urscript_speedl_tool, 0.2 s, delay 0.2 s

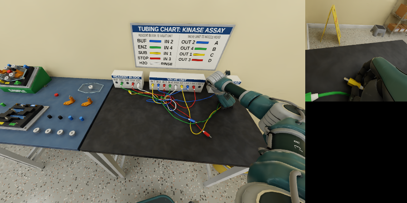R 450 539 480, 19 95 26, 67 7 -74, 1, tips 18 35 106, 19 57 107, 7 44 63, -10 41 57, -22 41 52. Base. Head -14 46. Camera 537, 0 72 69, 100 0 0

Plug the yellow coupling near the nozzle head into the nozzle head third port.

speedl(in_tool([0.045, 0.021, -0.112, 0.28, 0.13, -0.15]), a=5)
rq_move(255)
set_thumb([-0.003, -0.006, 0.005])
set_index([0.000, 0.005, 0.006])
set_middle([0.000, 0.000, 0.000])
set_ring([-0.005, 0.008, 0.000])
set_little([0.000, 0.000, 0.000])
set_base([0.000, 0.000, 0.00])
set_head([0.00, 0.00])
